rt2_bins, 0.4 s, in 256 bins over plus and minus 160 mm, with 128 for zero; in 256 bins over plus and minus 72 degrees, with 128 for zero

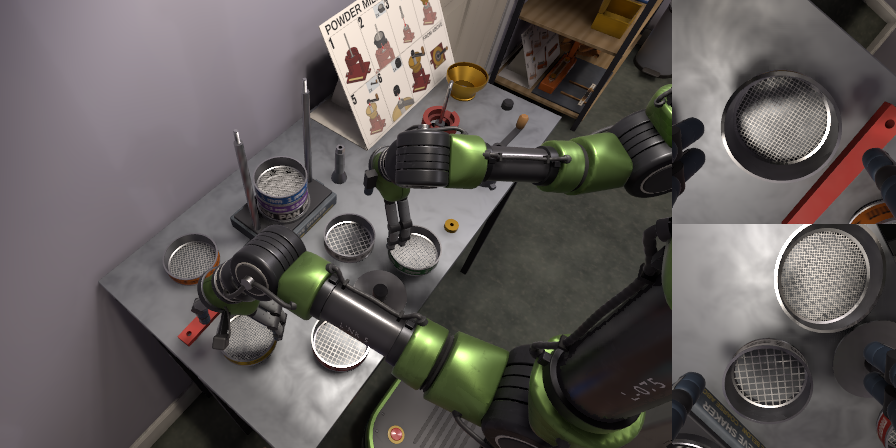R 395 -13 106, 1 1 -100, -86 51 0, 111, tips 0 -65 145, 12 63 147, -12 64 147. L 460 298 72, 0 0 -100, 86 52 0, 111, tips 0 65 145, 12 -63 147, -12 -63 147. Base. Camera 170 432 785, 34 -45 -82, -78 -62 2

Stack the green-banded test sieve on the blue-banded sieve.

0 86 111 109 128 129 127 29 128 128 128 128 128 128 128 128 128 128 128 128 128 128 128 31 128 128 128 128 128 128 128 128 128 128 128 128
